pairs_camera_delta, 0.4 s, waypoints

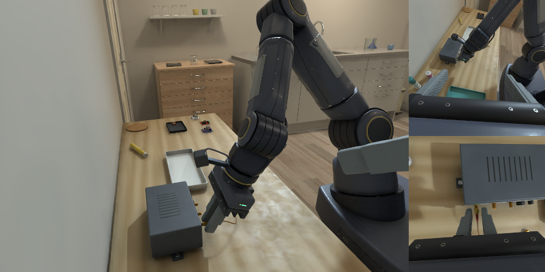R 11 183 549, -42 82 38, -25 -51 82, 17. L 178 5 228, -25 21 94, 92 -25 30, 110. Camera 431, -3 -92 -39

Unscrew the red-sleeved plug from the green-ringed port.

R: position x=-1 y=+0 z=+2 rotation rx=-31.2 ry=+3.7 rz=-7.5 | L: position x=+0 y=+0 z=+0 rotation rx=-0.1 ry=+0.0 rz=+0.0
